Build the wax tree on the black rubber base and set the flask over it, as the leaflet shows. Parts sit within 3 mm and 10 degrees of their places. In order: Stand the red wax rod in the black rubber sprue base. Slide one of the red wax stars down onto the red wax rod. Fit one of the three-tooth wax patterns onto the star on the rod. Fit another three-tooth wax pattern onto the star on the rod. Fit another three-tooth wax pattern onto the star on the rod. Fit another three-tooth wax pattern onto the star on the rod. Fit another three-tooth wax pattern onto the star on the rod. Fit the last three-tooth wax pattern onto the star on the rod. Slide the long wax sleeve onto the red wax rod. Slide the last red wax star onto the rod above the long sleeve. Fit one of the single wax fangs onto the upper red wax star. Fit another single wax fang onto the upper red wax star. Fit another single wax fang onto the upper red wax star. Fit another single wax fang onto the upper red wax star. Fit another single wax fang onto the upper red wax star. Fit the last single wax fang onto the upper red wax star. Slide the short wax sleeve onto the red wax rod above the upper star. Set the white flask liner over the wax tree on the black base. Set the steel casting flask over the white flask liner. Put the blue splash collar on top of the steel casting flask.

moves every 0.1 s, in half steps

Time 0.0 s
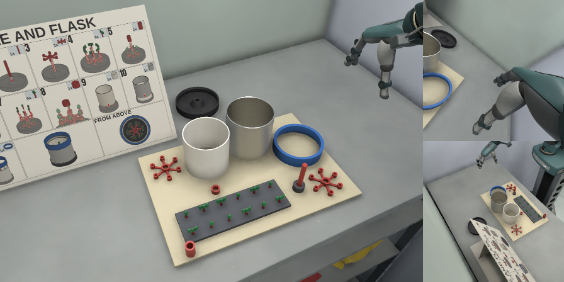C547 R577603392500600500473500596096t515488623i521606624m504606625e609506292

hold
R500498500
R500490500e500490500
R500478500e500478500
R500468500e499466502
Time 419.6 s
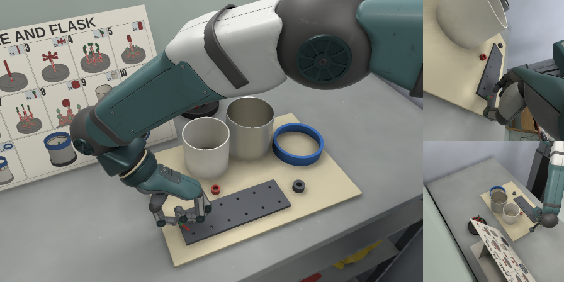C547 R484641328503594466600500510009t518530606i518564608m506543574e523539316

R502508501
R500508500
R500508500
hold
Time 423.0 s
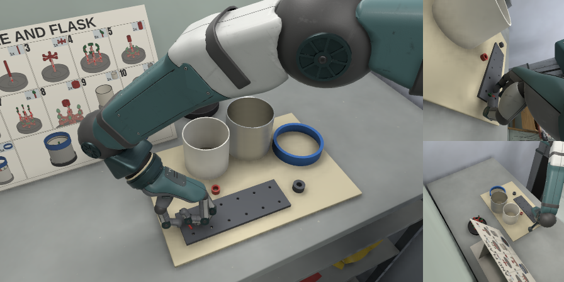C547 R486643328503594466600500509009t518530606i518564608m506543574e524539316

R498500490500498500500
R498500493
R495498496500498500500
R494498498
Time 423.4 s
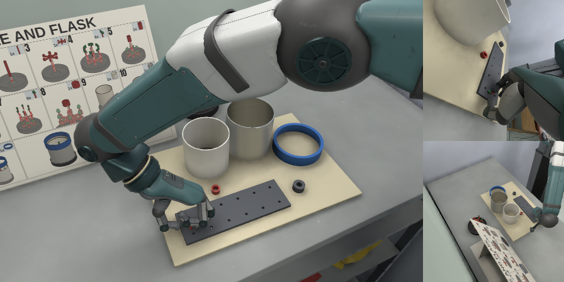C547 R485643327504594466599500510009t518530606i518564608m506543574e523539315

R496500499
R497502497
hold
R502500501
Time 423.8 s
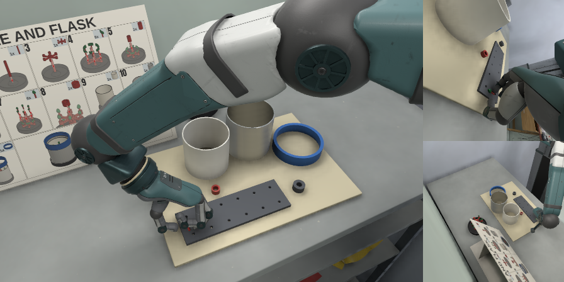C547 R485643326504594466599500510009t518530606i518564608m506543574e523541315

R505498507
R508498509499502502500
R508500509
R505500509500502500500
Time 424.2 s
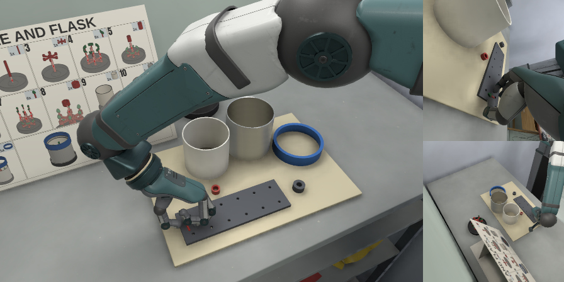C547 R486643328503594466600500509009t518530606i518564608m506543574e524539316

R502500510500504500500
hold
R500500503
R500500500500500500500
R500500500
hold
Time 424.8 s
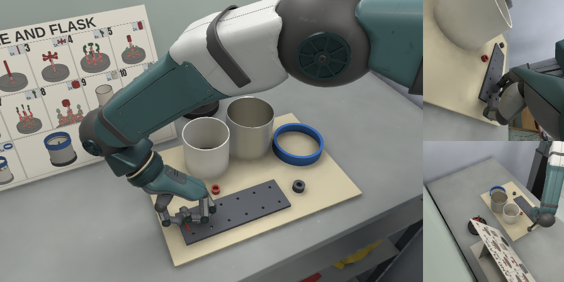C547 R486643329503594466600500508009t518530606i518564608m506543574e524539317

hold
R503500500
R503502500
hold
hold
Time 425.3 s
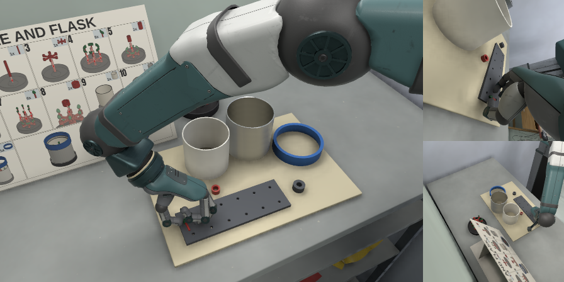C547 R487643329503594466600500508009t518530606i518564607m506543574e524539317

Rt500505500i500496501
hold
Ri501495500
Rt500502500i501495500
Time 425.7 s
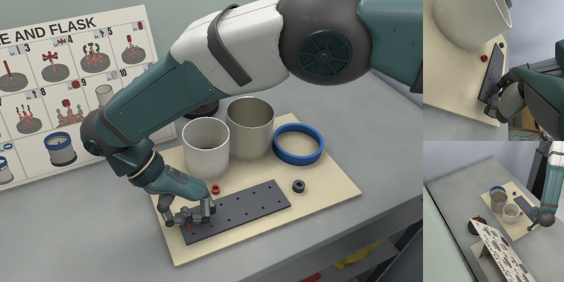C547 R487643329503594466600500508002t518535606i518560608m506543574e524539317

Ri501495500
Rt500501500i500495500
Rt500502500i500495500
Rt500502500i500495500
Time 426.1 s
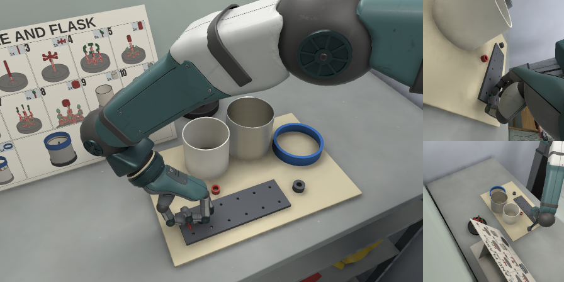C547 R487643329503594466600500508000t518536607i519555608m506543574e524539317

Rt500503500i501495500
Rt500499499i500499499
Rt500502498i500498498m500500498
Rm500500497
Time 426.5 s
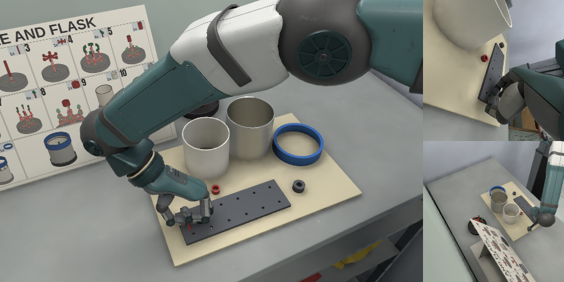C547 R487643329503594466600500508000t518536606i519555607m506544573e524539317

Rt501503499i501497499m500500497
Rm500500497
Rt500502499m500500497
Ri500497499m500500497
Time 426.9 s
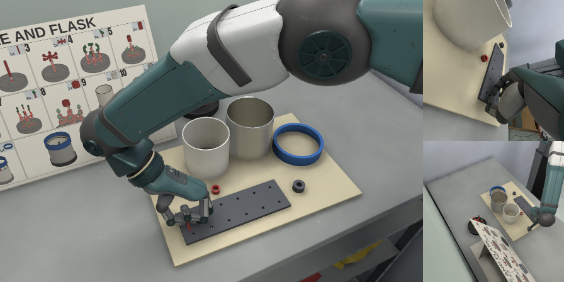C547 R487643329503594466600500508000t518537606i519554607m506544569e524539317

Rt500503499m500500497
Rt500502499m500500497
R500500500
R500498500i500498499
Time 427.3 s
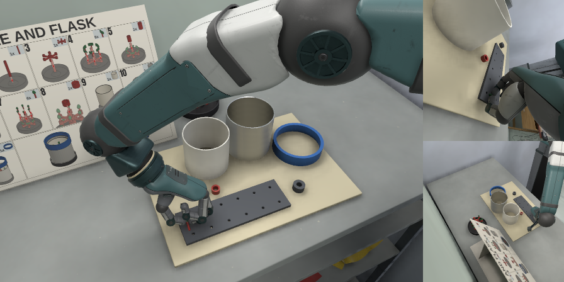C547 R487643329503594466600500508000t518537606i519554607m506544566e524539317

R500496500t500501500
R500496500m500500501
R502494501
R502494501m500500502
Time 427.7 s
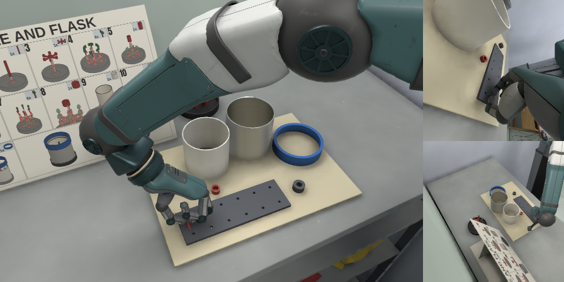C547 R487642329503594466600500508000t518537606i519553607m506544567e524538317

Ri500499500
R500498500i500499500
Rt500501499
Ri500499500m500500501
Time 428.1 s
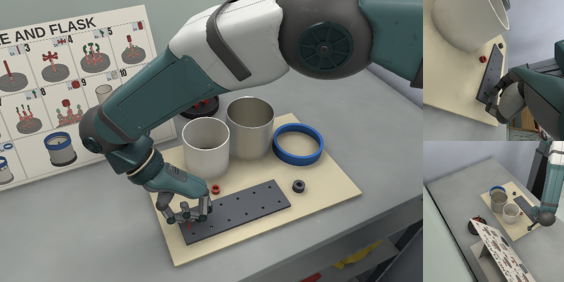C547 R487642329503594466600500508000t518538606i519552607m507544568e524537317

Rt500501500
hold
R500498500t500502500i500498500
R500488500t500503499i500497499
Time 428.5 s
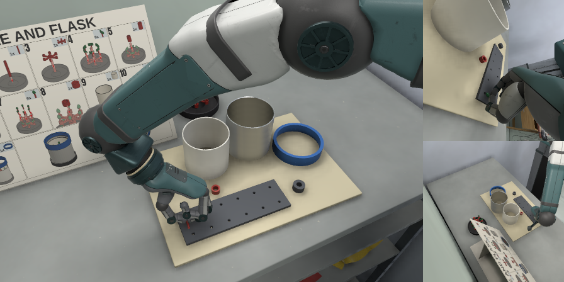C547 R487641329503594466600500508000t518539606i519552607m507543569e524537317

R500478500t501504498i501496498
R500474500t501504498i501496498
R500476500t501505498i501495498
Ri501495497
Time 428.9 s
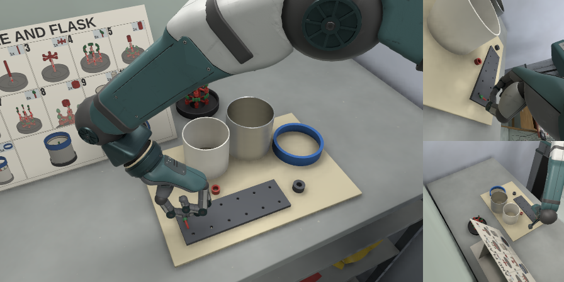C547 R486636329502594466600500508000t518540606i520550607m507544569e524532317

Rt501506497i501495497
R502500501t500503499i500498499m500500497
Rt500502500i500499500
Rt500501500m500501498
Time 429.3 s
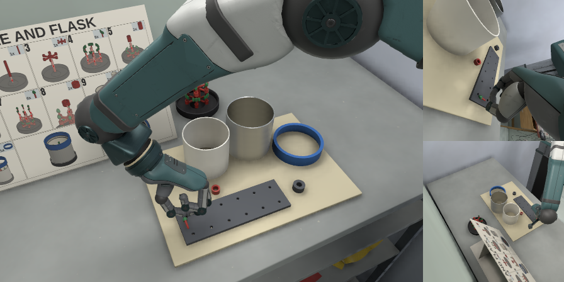C547 R487636329503594466600500508000t518539606i520551608m507544566e524532317

Rt500501499i500499499m500500501
hold
R500498500
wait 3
Rt505500508i501494500m499497496
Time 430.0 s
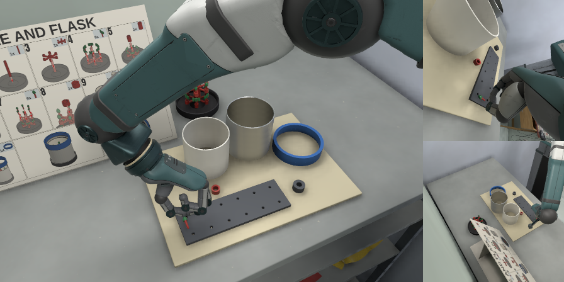C547 R487636329503594466600500508000t518539606i519551607m507543567e524532317

Ri501493500
Rt504499508i501493500m499497497
Rt501495508i500493500
Rt500495507i500493500
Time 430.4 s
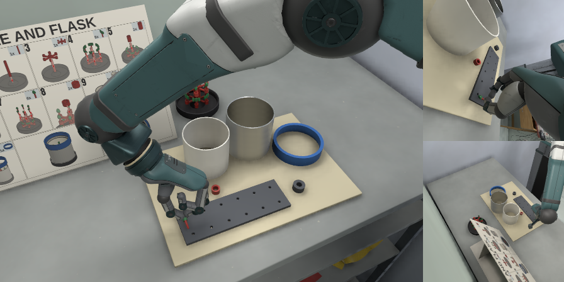C547 R487636329503594466600500508000t522534618i520545610m505540564e524532317

Rt499496505i499493499
Rt499497503i499493499
Rt500497502i499495500
Rt500498502i499498501
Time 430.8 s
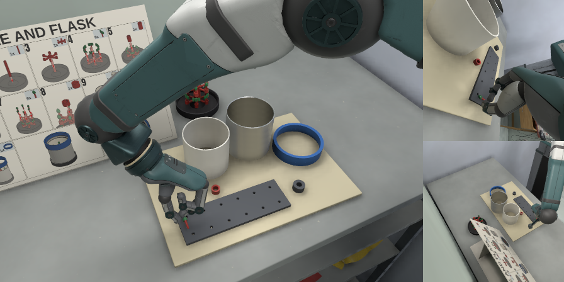C547 R487636329503594466600500508000t521528623i520538611m505540564e524532317

Rt500498502i500500503
Ri500501503
Rt500499501
Rt500491501i501504504
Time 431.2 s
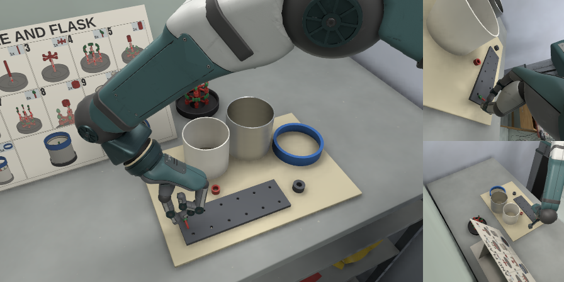C547 R487636329503594466600500508000t521527624i520539614m505540564e524532317

Rt500501500
Ri501503503
hold
hold
hold
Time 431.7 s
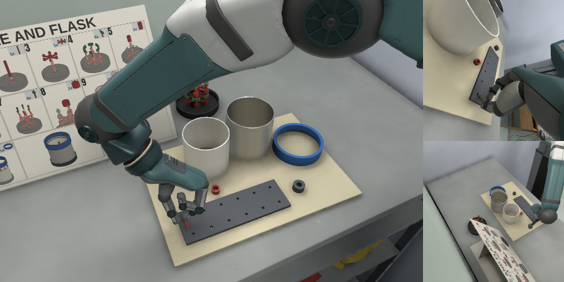C547 R487636329503594466600500508000t521528624i521543618m505540564e524532317

hold
hold
hold
hold
Ri499498498
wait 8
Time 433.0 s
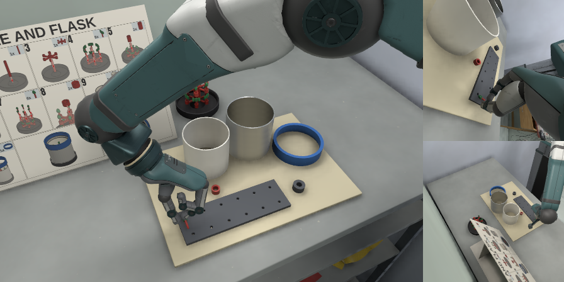C547 R487636329503594466600500508000t521528624i520541616m505540564e524532317

R504502498503498513500t500501500
R507502498506494528500
R513500497507488545500
R517502495510484554500
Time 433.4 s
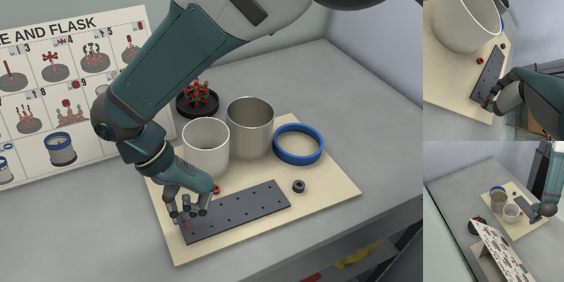C547 R487637329487594468598518513000t521528624i520541616m505540564e525518317

R517502495512482561500
R517502495516480562500
R514502496515482554500
R511502496514488540500
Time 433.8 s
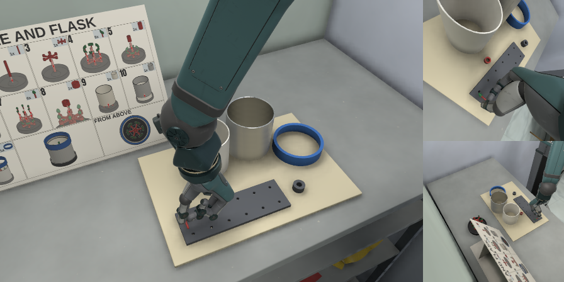C547 R489637329453584474579554529000t521529624i520541616m505540564e531499316

R504506498508492525500
R501512498504496514500
R500516500
R503518500
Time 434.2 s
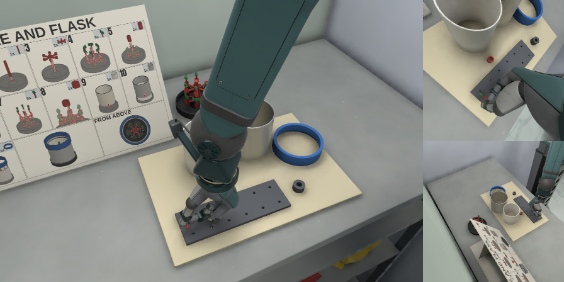C547 R489639328443579475571562534000t521529624i520541616m505540564e532498316

R502512501500500500500
hold
hold
hold
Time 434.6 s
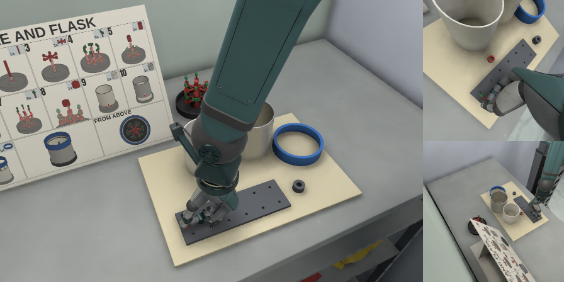C547 R490641328443579475571562534000t521529624i520541616m505540564e531500316

R500502500497502495500
R498504499496504489500
R497504500496504492500
R500504500498504496500
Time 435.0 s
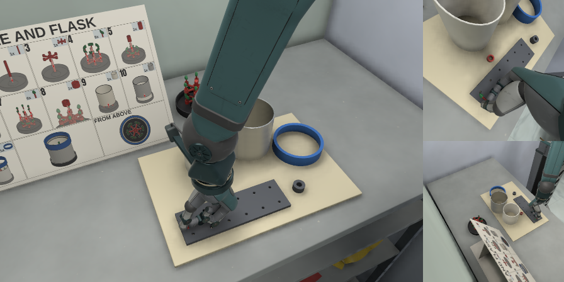C547 R489641328447581475575559531000t521529624i520541616m505540564e531501316

R500504500
R500504500
R500502503500494500500
R502502504498488499500
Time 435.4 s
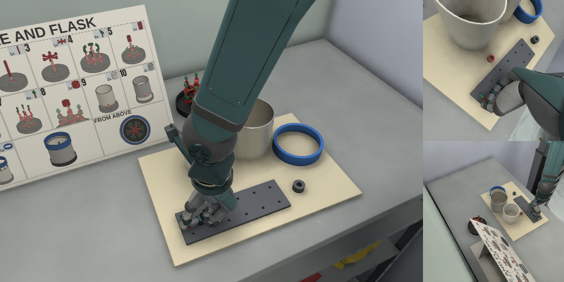C547 R490642328448581474574558533000t521529624i520540615m505540564e530502316

R503502505498484499500
R503500505498482499500t500501500
R505500507500480500500t501502500
R504500508500480500500t500501500
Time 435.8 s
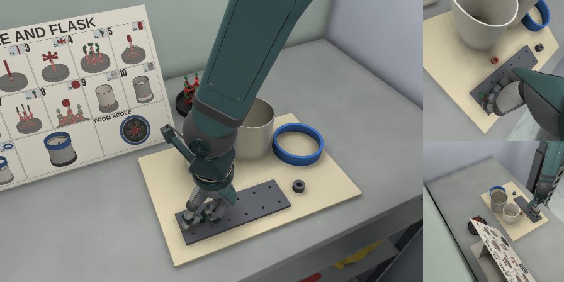C547 R491642329452581466570558542000t521529625i520540615m505540564e531502318

R502500507498478499500
R501500508498476499500t501500500
R501500508498474499500
R501502508497474497500t501501500
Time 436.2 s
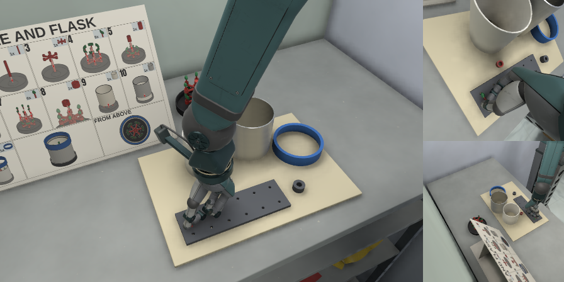C547 R491642330459581459563558552000t521528625i520540615m505540564e531502320

R501502508495474496500
R501500508495474496500
R499500507495478493500
R498500506495482493500
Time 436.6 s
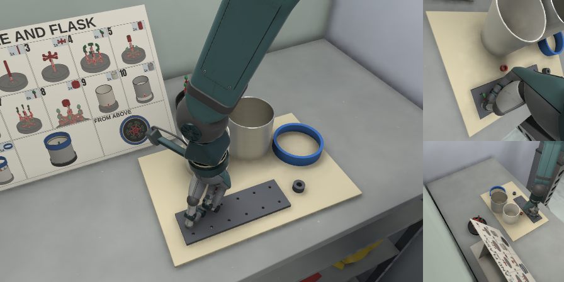C547 R492642332471581448554558561000t522528625i520540615m505540564e532504321

R498500506497486495500
R499500504497490497500
Rt500501500
R500502500498498499500
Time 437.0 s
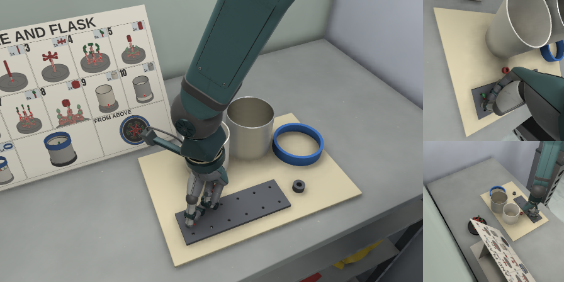C547 R491642332476580445551558563000t522528625i520540615m505540564e531505322

hold
hold
R499500502t500499500
hold
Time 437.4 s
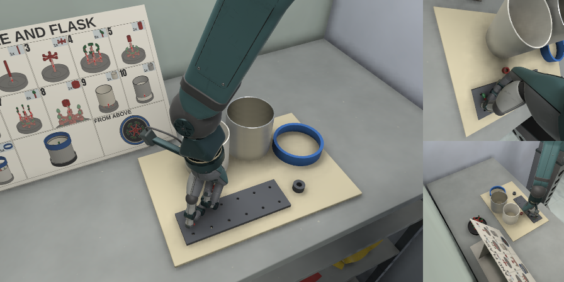C547 R491642332477580445551558563000t522528625i520540615m505540564e531505322

R497500503
R496500505t499499500
R495500503t499500500
R495500503
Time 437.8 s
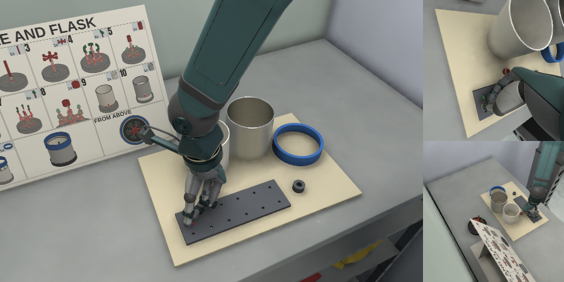C547 R491642333477580445551558563000t521527625i520540615m505540564e531506322

R495500503
R495500503
R493500502
hold
